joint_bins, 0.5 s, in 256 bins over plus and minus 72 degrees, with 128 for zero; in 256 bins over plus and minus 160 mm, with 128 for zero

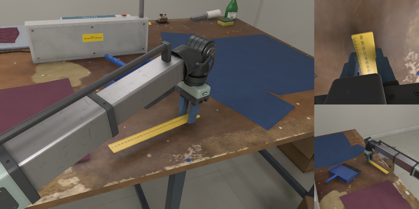R joints 65 99 158 196 0 -101 9, 401 -760 41, -1 3 -100, -96 -27 0, 33. Camera -148 -413 522, 75 -33 -57, -36 -93 6

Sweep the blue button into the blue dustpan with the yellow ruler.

137 129 103 102 121 120 57 0
